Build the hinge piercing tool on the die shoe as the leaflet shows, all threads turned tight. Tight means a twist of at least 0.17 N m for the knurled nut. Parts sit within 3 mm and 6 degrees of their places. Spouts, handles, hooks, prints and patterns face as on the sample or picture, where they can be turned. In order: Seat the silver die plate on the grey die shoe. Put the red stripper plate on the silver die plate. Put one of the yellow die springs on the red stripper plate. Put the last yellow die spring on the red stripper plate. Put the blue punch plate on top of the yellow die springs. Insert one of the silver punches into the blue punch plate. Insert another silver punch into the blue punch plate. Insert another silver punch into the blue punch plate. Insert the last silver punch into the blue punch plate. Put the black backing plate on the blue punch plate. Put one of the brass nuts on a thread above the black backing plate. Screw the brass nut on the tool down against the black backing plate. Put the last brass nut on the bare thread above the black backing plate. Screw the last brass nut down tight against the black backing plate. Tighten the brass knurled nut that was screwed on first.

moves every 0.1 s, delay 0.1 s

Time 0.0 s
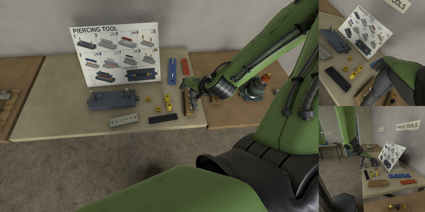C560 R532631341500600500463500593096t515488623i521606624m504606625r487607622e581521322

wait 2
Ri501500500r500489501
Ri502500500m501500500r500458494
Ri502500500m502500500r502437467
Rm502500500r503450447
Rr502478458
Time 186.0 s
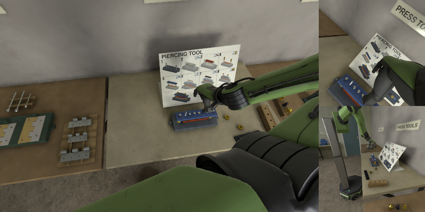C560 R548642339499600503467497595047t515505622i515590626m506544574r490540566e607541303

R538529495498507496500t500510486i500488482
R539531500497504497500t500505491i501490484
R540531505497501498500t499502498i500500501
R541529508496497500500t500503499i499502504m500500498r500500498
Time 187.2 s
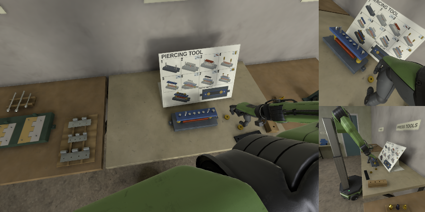C560 R604673331498599488458510590027t516518606i516577607m506544574r490540566e619561278

R539515470502501501500
R538517473504505499500
R534520478506509497500
R522521486506510497500
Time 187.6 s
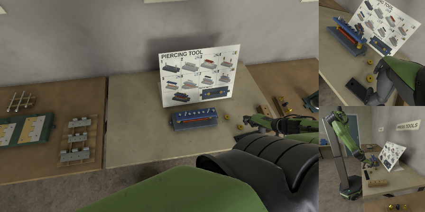C560 R618679321497600492463506593027t516518606i516577607m506544574r490540566e620567268

R509519493506509497500
R501514499504507498500
R499509500502505499500
hold
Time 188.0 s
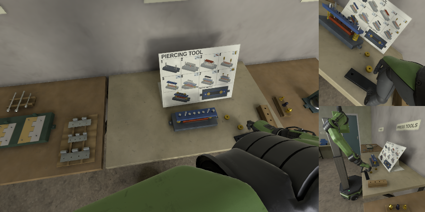C560 R622686319499600500474500597027t516518606i516577607m506544574r490540566e618578258

hold
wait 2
R499500500
R499505500e500506500
R500513500e500514500
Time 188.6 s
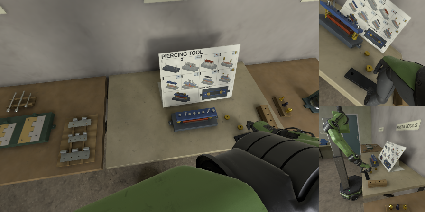C560 R622687318500600500475500597027t516518606i516577607m506544574r490540566e618579257

R500520500e500521500
R500522501e500522500
R500519501e500519500
R500510501
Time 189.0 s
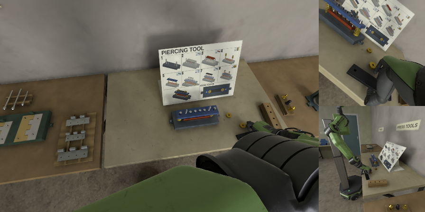C560 R622687318499600500475500597027t516518606i516577607m506544574r490540566e618579257

hold
Ri500500501
R500501500500500500500
hold
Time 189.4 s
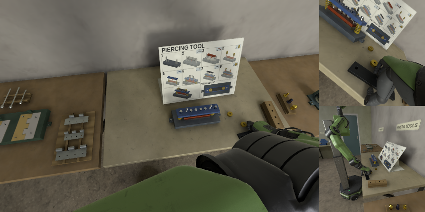C560 R622687319500600500475500597027t516518606i516576607m506544574r490540566e618579257

Rt500501500i500499501
Rt501505500i501495500
hold
Ri501495500
Rt500502500i500496501
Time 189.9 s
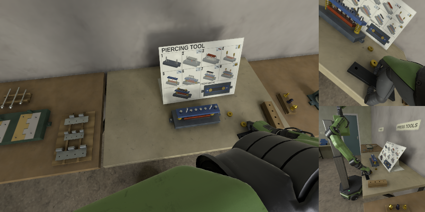C560 R622687319500600500475500597022t516521606i517572607m506544574r490540566e618579257

Ri500496501
Rt500498500i500499500
Rt500503499i501494498m500500498r500500499
Rt501510497i502489496m500500497r500500497
Rt501514496i502487494m500500497
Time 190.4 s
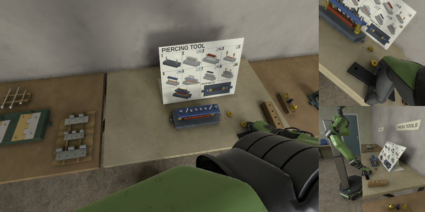C560 R622687319500600500475500597019t516522606i517569607m506544574r490540566e618579257

Rm500500497r500500497
Rt502516495i503484494m500500497r500500497
Rm500500497
Rm500500497r500500497
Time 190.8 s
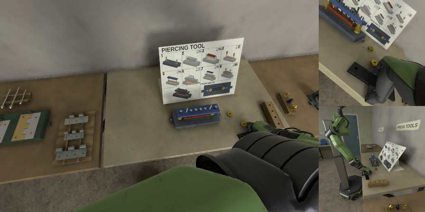C560 R622687319500600500475500597018t517523607i518568607m506544569r490540561e618579257

Rt501515494m500500497
Rm500500497r500501497
R500498500499498500500
R500493500499496501500m500500497r500501498
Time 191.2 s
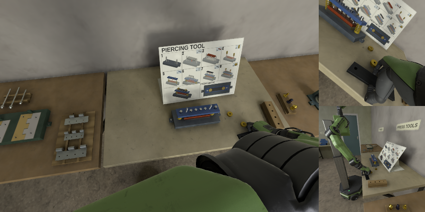C560 R622687319500600500475500597018t517523607i518568608m506544565r490541558e618579257

R501487501498492503500
R501480502497489504500
R501474502496486505500i502484492m500501499r500501499
R501470503495484506500
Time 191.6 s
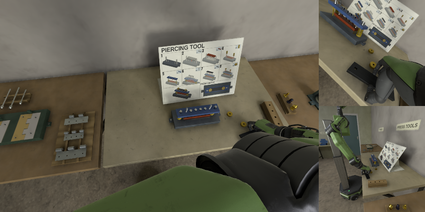C560 R622681319496600496463502593017t517523607i518568608m506544563r490542557e619571264

R502468503495484508500
R502465504494484509500
R498463509494485509500
R490461516494487509500
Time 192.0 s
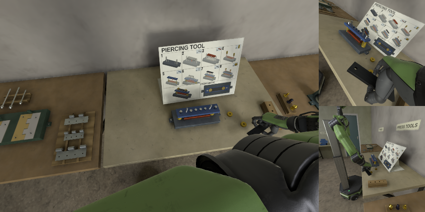C560 R623667320486598486441503581018t517523607i517568608m506545562r490542556e619562275

R480468525494491507500
R472477535495496503500
R466487540498501500500
R464493541501504498500
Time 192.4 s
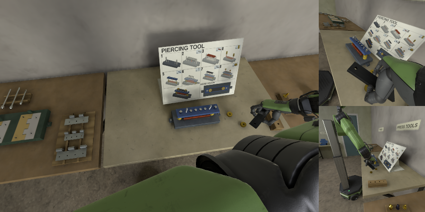C560 R616656329481596478433504574018t517523607i517568608m506545562r490542556e617557284

R462496539503506497500
R460497537504507496500
R457497533506508495500
R454496530507509494500
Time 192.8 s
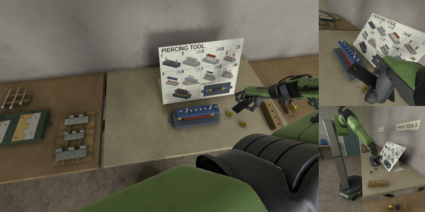C560 R600654346483597481439505579018t517523607i517568608m506545562r490542556e614552292

R454495523507511494500
R456495516507512495500
R459495507508513495500
R464495499507513495500
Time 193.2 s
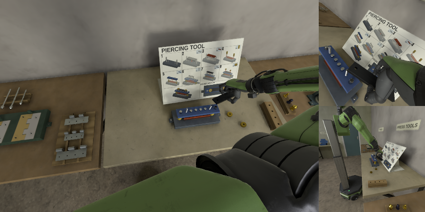C560 R581653356490599492452502587018t517523607i517568608m506545562r490542556e612548297

R469495490506514494500
R474495482504514494500
R478495476503515495500
R483493471503516495500
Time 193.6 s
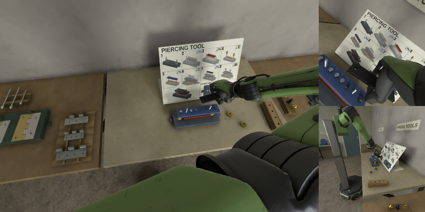C560 R568651353498600502470498595018t517523607i517568608m506545562r490542556e612547297

R482489470502514496500
R478484473500511498500
R474484487498505501500
R471488502497498503500
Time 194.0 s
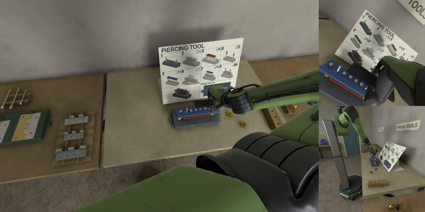C559 R558646340503600504491496600018t517523607i517568608m506545562r490542556e607543304

R476493509497495502500
R484497506497496501500
R493499502
R498499500500499501500
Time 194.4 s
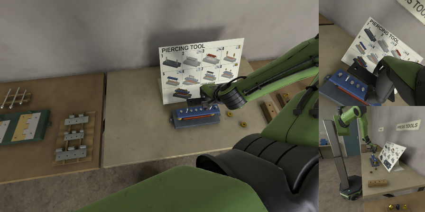C560 R551643342501600500486500599018t517523607i517568608m506545562r490542556e598536313

hold
hold
R499500500500499500500
R499499500
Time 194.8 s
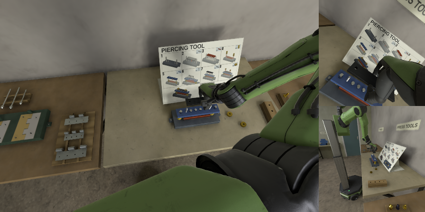C560 R550643343500600500485500599018t517523607i517568608m506545562r490542556e597535314

R499498500500499501500
R500498500501499501500
R500498500501499501500
R499498501501499501500
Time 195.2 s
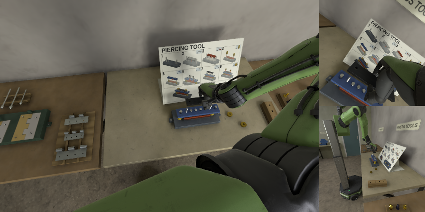C560 R550643343499600500484500599018t517523607i517568608m506545562r490542556e599536312

hold
R499499500t499515494i503484491r500501500
hold
R500499499500500501500
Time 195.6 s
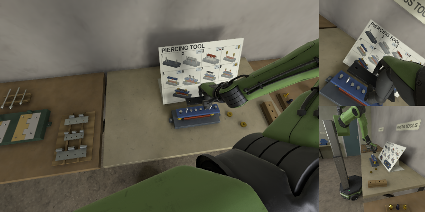C560 R550642343498600501483499599018t517523607i517568608m506545562r490543556e601537310

hold
hold
hold
hold
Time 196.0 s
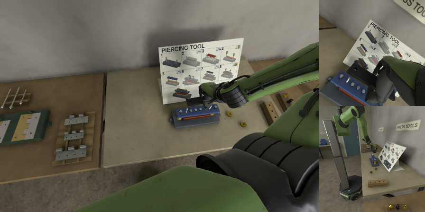C560 R550642343497600501483499599018t516523607i517568608m506545562r490543556e602538309

R499499499500501501500
hold
R499500499500501501500
hold
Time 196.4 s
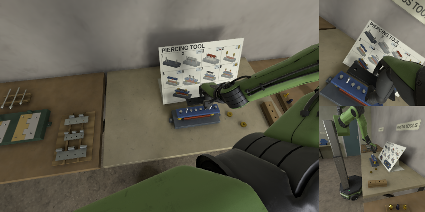C560 R550642343496600501484499599018t516523607i517568608m506545562r490543556e603538308

hold
hold
R499502500e499503501
R500508499e499509501
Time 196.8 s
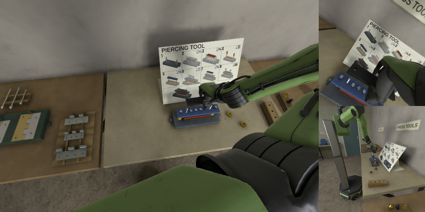C560 R550642343496600501484499599018t516523607i517568608m506545562r490543556e603538308

R499517499e498515502
R499523500e496519504
R499527501e495521505
R499526500e497521503
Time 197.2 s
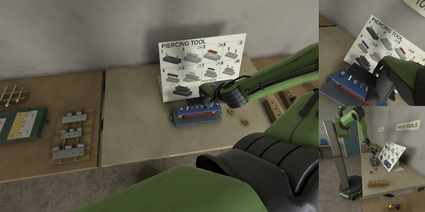C560 R550643343496600500484499599018t516523607i517568608m506545562r490543556e602538309

R498521499e501523499
R498513499e503518497
R499504499
R500499500500500500500
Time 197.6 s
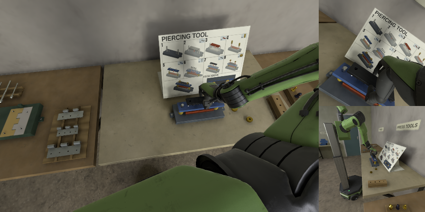C560 R550642343496600501484499599018t516523607i517568608m506545562r490543556e602537309

hold
hold
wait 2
R499499500
R499499501
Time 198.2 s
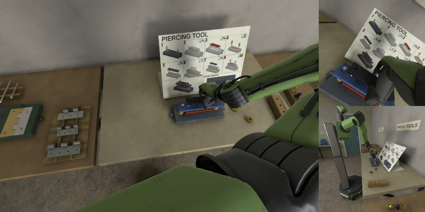C560 R550642343496600501485498599018t516523607i517568608m506545562r490543556e603538308

hold
hold
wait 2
R499501499
R499502499e498501502
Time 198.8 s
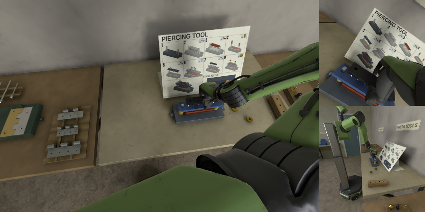C560 R550642343496600501485499599018t516523607i517568608m506545562r490543556e602538309

R499501500e499502501
Re499501501
hold
hold
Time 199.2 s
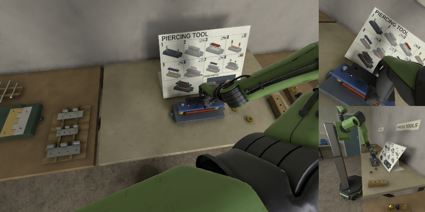C560 R550642343496600501485499599018t516523607i517568608m506545562r490543556e602537309

hold
R500503500e500504500
R500509500e500510500
R499513500e499514501
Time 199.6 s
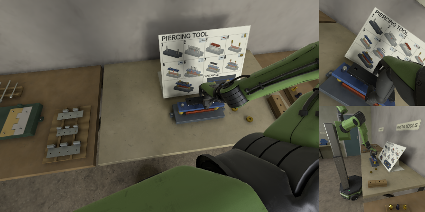C560 R550642343496600501485499599018t516523607i517568608m506545562r490543556e602538309

R499511500e499511501
Re498504502
hold
hold
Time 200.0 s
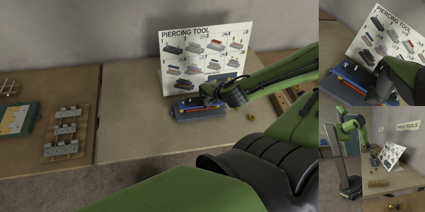C560 R550642343496600501484499599018t516523607i517568608m506545562r490543556e602537309

hold
Rt501510497i502490496
R499500499t500502499i500498499
Rt500499500i500501500
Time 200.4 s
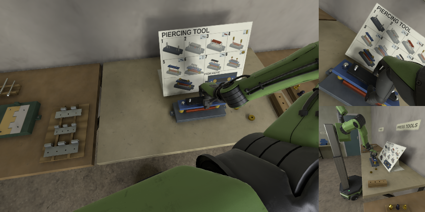C560 R550642343496600500485499599018t516523607i517568608m506545562r490543556e602537309

R499500500t499497500i499503500
Rt500495501i500503500
Rt499494500i499506499m500499502r500499501
Rt500497499m500499506r500499505
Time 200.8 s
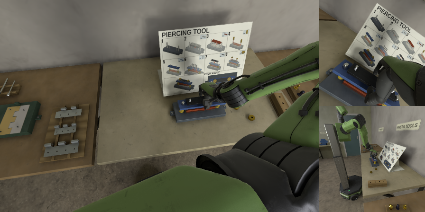C560 R550642343496600500484499599025t516518608i517573608m506545563r490543556e602537309

Rm500498507r500497507
Rt501501499m500499507r500498507
Rm500500506r500499505
Rt500501500
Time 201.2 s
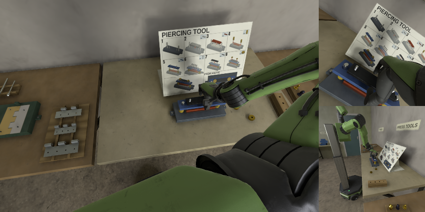C560 R550642343496600500484499599027t516518607i516576608m506543571r490540564e602537309

Rr500500502
Rm500500501
R500499500m500500501
R500493500e500493500
R500484499e499484501
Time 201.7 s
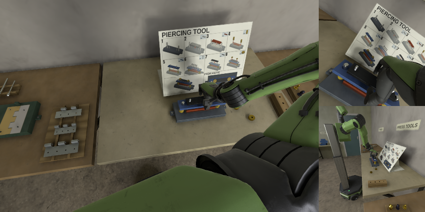C560 R550642343496600501484499599026t516518607i516576608m506543574r490540566e602538309

R500476499e501479499
R500473499e503478497
R500474500e502478498
R501478500e498476502
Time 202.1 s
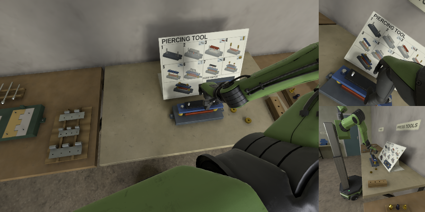C560 R549642343496600501485498599026t516518607i516576608m506543574r490540566e603539309

R501486500e497483503
R500495500
hold
hold
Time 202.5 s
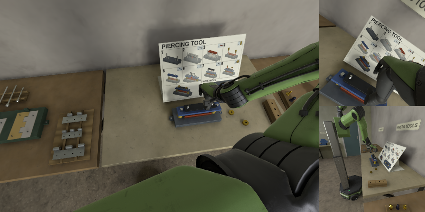C560 R550642343496600500484499599026t516518607i516576608m506543574r490540566e602537309

hold
hold
Rt501499503i500502505m500500503
Rt502492512i501511514m499503520
Rt503481516i502522516m498524541
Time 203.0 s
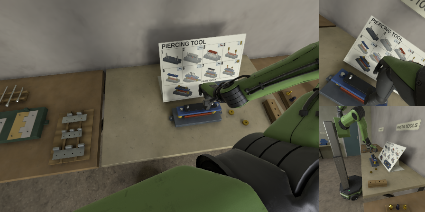C560 R550642343496600500484499599028t517518609i516578611m506543577r490540566e602538309

Rt499474513i506522511m500547544
Rt498478505i506516503m501551529
Rt498489500i505506500m502538509
Rt498496499i503503499m501522501
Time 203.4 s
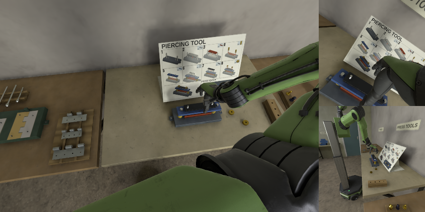C560 R550642343496600500484499599093t516490624i522604625m506591626r490540566e602537309

hold
hold
R506504501500501500500t500502501i500494501m500496500
R514508502500502499500t500511501i500485501m500488500
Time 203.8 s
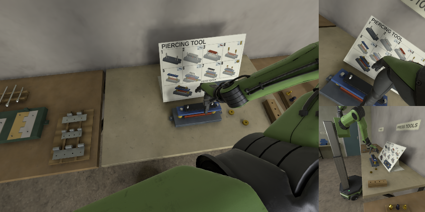C560 R550642343496600500484499599096t515488623i524606624m506606625r490540566e602537309

R524514503501504499500t500512501i500485501m500488500
R532518503501505499500t500513501i500488500m500488500
R539521505500506498500i500488500m500488500
R544522506500506497500i500489500m500488500
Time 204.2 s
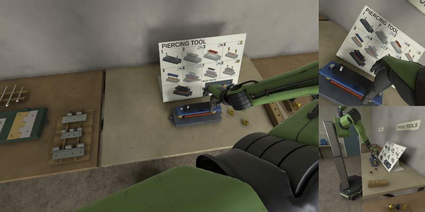C560 R561649345497600502490498600072t515503627i524588626m506591625r490540566e609544301

R546524506499506498500t500502498i500488500m500488500
R547524505499505498500t500507499i500495500m500489500
R548522503499504498500t500509500i500496500m500495500
R547520500499504499500t500511500i500499500m500496500
